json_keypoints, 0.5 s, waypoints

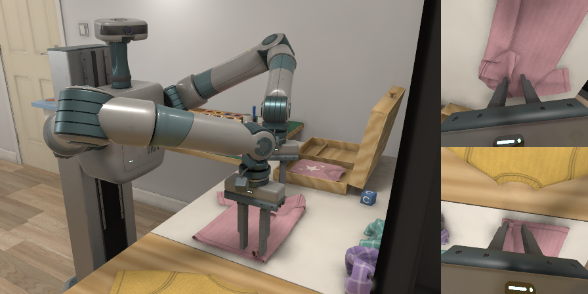R 639 -201 29, 0 1 -100, -100 0 0, 38. L 574 54 33, 0 0 -100, -86 -50 0, 35. Base. Camera 980 -897 549, -49 80 -33, 85 52 -1
{"right": {"points": [639.3, -202.0, 149.3, 668.2, -201.2, 29.3, 610.3, -201.3, 29.3]}, "left": {"points": [573.7, 54.1, 153.4, 549.8, 39.7, 33.5, 597.8, 67.6, 33.4]}, "base": [0.0, 0.0, 0.000]}

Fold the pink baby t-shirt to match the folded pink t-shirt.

{"right": {"points": [623.8, -201.8, 149.4, 653.1, -201.2, 29.5, 595.1, -201.8, 29.4]}, "left": {"points": [565.0, 51.9, 155.8, 540.1, 36.6, 35.8, 590.6, 66.0, 35.9]}, "base": [-0.3, -0.1, 0.000]}
